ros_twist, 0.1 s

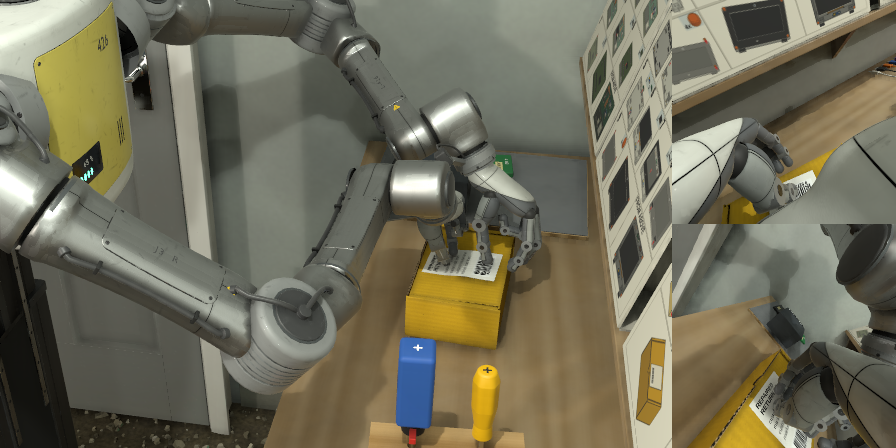R 563 269 89, 24 11 -96, -3 99 10, 5, tips 17 42 132, 25 63 134, 6 64 135, -11 45 64. L 648 261 97, -7 -23 -97, -99 10 5, 23, tips 15 -31 134, 25 -70 136, 7 -70 135, -11 -43 72. Base. Camera 612 -914 880, -16 83 -53, 98 18 -1

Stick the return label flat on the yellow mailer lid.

right_twist: {linear: {x: 0.003, y: 0.003, z: 0.044}, angular: {x: 0.00, y: 0.00, z: 0.00}}
right_gripper: {position: 0.017}
right_thumb: {thumb_x: -0.005, thumb_y: -0.016, thumb_z: 0.000}
right_index: {index_x: 0.005, index_y: 0.012, index_z: 0.000}
right_middle: {middle_x: 0.000, middle_y: 0.000, middle_z: 0.000}
right_ring: {ring_x: 0.000, ring_y: -0.002, ring_z: 0.022}
left_twist: {linear: {x: 0.011, y: 0.093, z: 0.032}, angular: {x: 0.05, y: -0.13, z: 0.00}}
left_gripper: {position: 0.041}
left_thumb: {thumb_x: -0.007, thumb_y: 0.033, thumb_z: 0.000}
left_index: {index_x: 0.000, index_y: -0.036, index_z: 0.000}
left_middle: {middle_x: 0.000, middle_y: -0.034, middle_z: 0.000}
left_ring: {ring_x: 0.000, ring_y: 0.000, ring_z: 0.000}
cmd_vel: {linear: {x: 0.000, y: 0.000}, angular: {z: 0.00}}
